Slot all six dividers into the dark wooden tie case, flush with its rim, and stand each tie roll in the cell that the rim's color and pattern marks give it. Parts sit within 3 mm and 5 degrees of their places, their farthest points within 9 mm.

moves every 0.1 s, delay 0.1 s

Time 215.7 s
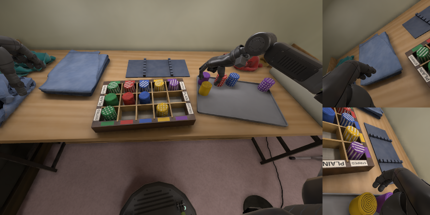C553 R559593365500600500422500563057t515511624i524583625m507583625r490541566l479539560e619552286 L408557319500600499519499402096t515512623i521394624m504394625r487393622l472396602e368548243 E489543

R500508499
R500517499
R501523499
R500521499t500503500i500497500m500497500
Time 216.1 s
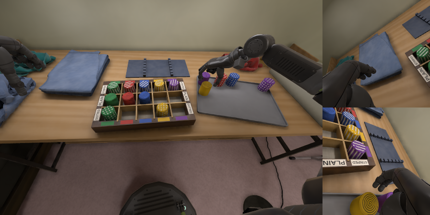C553 R559597365500600500422500563057t515511624i524583625m507583625r490541566l479539560e619553285 L408557319500600499519499402096t515512623i521394624m504394625r487393622l472396602e368548243 E489543

R500514499t500508500i500491500m500492500
R500507499t500502500i500498500m499499500
R500501499t500504500i499498500m499499500r500500498l500500498
Rt500503500i500497500m500497500r500499500l499500500
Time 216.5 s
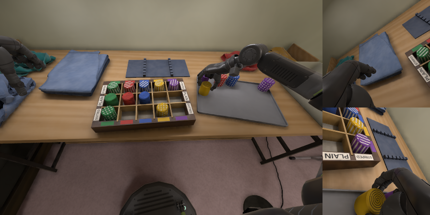C553 R559602365501600500422500563048t515515625i524578625m506579625r490541566l479539560e619555285 L408557319500600499519499402096t515512623i521394624m504394625r487393622l472396602e368548243 E489543

Rt500504500l500500501
Rt500504500i500496500m500495500r500500501l500500501
Rt500501500i499500500m500499500
Rt501504499i500499500m500499500r500501499l500500499
